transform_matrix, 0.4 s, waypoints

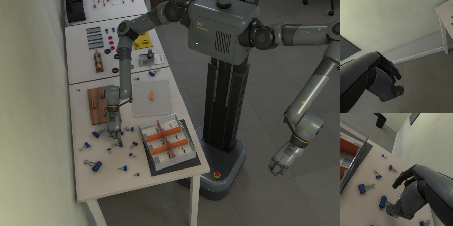R 555 -278 75, 0 0 -100, 85 53 0, 26, tips 17 17 124, 26 75 125, 6 44 75, -13 40 67. L 462 470 261, -1 -1 -100, -96 28 1, 15, tips 17 -31 123, 25 -63 125, 6 -63 125, -13 -41 67. Base. Camera 1275 521 1383, -56 -37 -74, -53 85 -3
right matrix: -0.532 0.847 0.001 0.555 0.847 0.532 -0.002 -0.278 -0.002 0.000 -1.000 0.075; gripper: 0.026; thumb: 0.017 0.017 0.124; index: 0.026 0.075 0.125; middle: 0.006 0.044 0.075; ring: -0.013 0.040 0.067
left matrix: -0.280 -0.960 -0.009 0.462 -0.960 0.280 -0.011 0.470 0.013 0.005 -1.000 0.261; gripper: 0.015; thumb: 0.017 -0.031 0.123; index: 0.025 -0.063 0.125; middle: 0.006 -0.063 0.125; ring: -0.013 -0.041 0.067
base: 0.000 0.000 0.000

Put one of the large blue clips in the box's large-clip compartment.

right matrix: -0.524 0.852 0.000 0.557 0.852 0.524 -0.002 -0.278 -0.002 -0.001 -1.000 0.010; thumb: 0.017 0.017 0.123; index: 0.026 0.076 0.125
left matrix: -0.280 -0.960 -0.009 0.462 -0.960 0.280 -0.011 0.470 0.013 0.006 -1.000 0.260
